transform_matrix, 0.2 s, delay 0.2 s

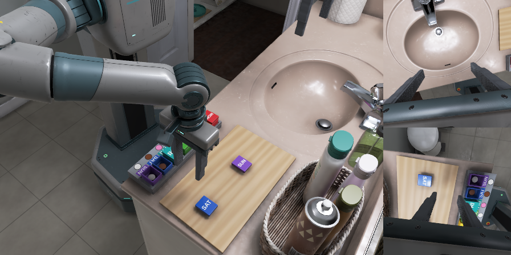R 577 -264 87, -1 0 -100, -100 -9 1, 57. L 550 282 243, 0 0 -100, 0 -100 0, 128. Camera 899 -579 726, -47 48 -74, 71 70 0
right matrix: 0.089 -0.996 -0.008 0.577 -0.996 -0.089 0.003 -0.264 -0.004 0.008 -1.000 0.087; gripper: 0.057
left matrix: 1.000 0.001 -0.001 0.550 0.001 -1.000 0.001 0.282 -0.001 -0.001 -1.000 0.243; gripper: 0.128

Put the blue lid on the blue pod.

right matrix: 0.089 -0.996 -0.001 0.655 -0.996 -0.089 0.000 -0.284 0.000 0.001 -1.000 0.058
